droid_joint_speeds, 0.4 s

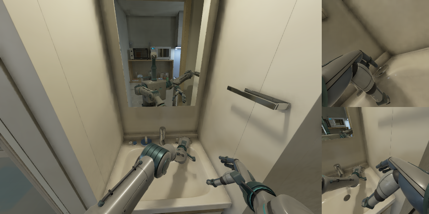R joints 144 56 55 143 39 59 -61, 462 -22 271, 29 64 -72, 95 -30 12, 93, tips 15 -10 122, 21 103 119, 4 105 123, -13 105 119, -28 101 98. L joints 98 -5 1 55 5 42 -22, 812 158 20, 65 5 -75, -75 -6 -66, 54, tips 15 16 120, 21 -77 123, 5 -29 84, -8 -26 81, -16 -28 72. Torso joints 697. Camera 132 42 651, 81 42 -42, 46 -89 0

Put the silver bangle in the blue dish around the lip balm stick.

[0.00, 0.00, 0.00, 0.00, 0.00, 0.00, 0.00, 0.00, 0.000, 0.000, 0.000, 0.000, 0.000, 0.000, 0.000, 0.000, 0.000, 0.000, 0.000, 0.000, 0.000, 0.000, 0.000, -0.20, 0.01, -0.02, -0.17, -0.09, 0.05, 0.05, 0.42, 0.000, 0.000, 0.000, 0.000, 0.000, 0.000, 0.000, 0.000, 0.000, 0.000, 0.000, 0.000, 0.000, 0.000, 0.000, 0.000]
